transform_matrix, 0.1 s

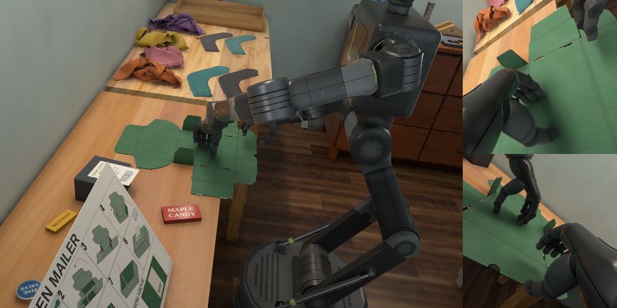R 306 -63 842, 42 1 -91, 91 2 42, 54, tips 15 12 124, 21 81 125, 4 82 125, -12 82 122, -27 84 109. L 445 25 817, 0 -1 -100, -37 93 -1, 55, tips 15 -10 124, 21 -80 125, 4 -80 125, -12 -82 122, -28 -84 110. Base. Camera 359 1249 1580, 1 -85 -53, -99 -9 13
right matrix: -0.024 0.906 0.424 0.306 1.000 0.021 0.011 -0.063 0.001 0.424 -0.906 0.842; gripper: 0.054; thumb: 0.015 0.012 0.124; index: 0.021 0.081 0.125; middle: 0.004 0.082 0.125; ring: -0.012 0.082 0.122; little: -0.027 0.084 0.109
left matrix: -0.930 -0.367 0.003 0.445 -0.367 0.930 -0.006 0.025 0.000 -0.007 -1.000 0.817; gripper: 0.055; thumb: 0.015 -0.010 0.124; index: 0.021 -0.080 0.125; middle: 0.004 -0.080 0.125; ring: -0.012 -0.082 0.122; little: -0.028 -0.084 0.110
base: 0.000 0.000 0.000

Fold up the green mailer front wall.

right matrix: 0.028 0.850 0.526 0.300 1.000 -0.024 -0.014 -0.052 0.001 0.526 -0.850 0.819; index: 0.020 0.081 0.125
left matrix: -0.931 -0.366 -0.002 0.443 -0.366 0.931 -0.002 0.026 0.003 -0.002 -1.000 0.809; gripper: 0.054; thumb: 0.015 -0.013 0.124; index: 0.021 -0.081 0.125; middle: 0.004 -0.081 0.125; little: -0.027 -0.084 0.109
